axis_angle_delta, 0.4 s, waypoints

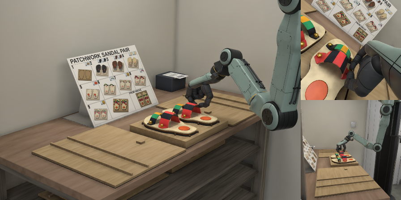R 352 -390 65, 3 -2 -100, 80 -60 4, 0, tips 22 42 129, 25 67 131, 8 54 76, -14 52 68. Base. Camera 492 1506 673, 3 -96 -29, -100 -3 1

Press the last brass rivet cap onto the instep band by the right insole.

position: -0.1 0.1 -1.7; rotation: 0.84 -0.09 0.53 0.2; gripper: 0.1; thumb: 0.2 1.2 -0.6; index: 0.2 -1.2 -0.7; middle: 0.0 0.0 0.0; ring: 0.0 0.0 0.0
base: 0.1 0.0 0.0
